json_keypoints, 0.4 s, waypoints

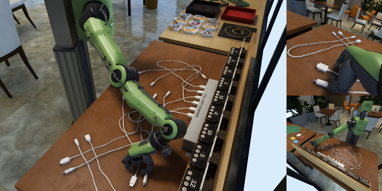R 287 -722 805, -7 -33 -94, -96 29 -3, 13, tips 17 27 107, 17 66 108, 6 43 74, -10 40 66. Base. Camera 312 -1152 1536, -1 76 -65, 100 2 1
{"arm": {"points": [294.8, -682.9, 917.7, 302.3, -726.9, 805.2, 271.0, -717.6, 804.2], "thumb": [17.5, 27.1, 107.0], "index": [17.4, 66.4, 107.8], "middle": [6.1, 43.1, 74.2], "ring": [-9.9, 40.2, 65.5]}, "base": [0.0, 0.0, 0.000]}

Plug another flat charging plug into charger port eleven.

{"arm": {"points": [283.9, -696.5, 914.5, 297.3, -742.0, 803.1, 265.3, -733.3, 800.6], "thumb": [17.4, 26.7, 106.5], "index": [17.3, 66.4, 107.8], "middle": [6.0, 43.2, 74.3], "ring": [-9.8, 40.2, 65.6]}, "base": [0.0, 0.0, 0.001]}
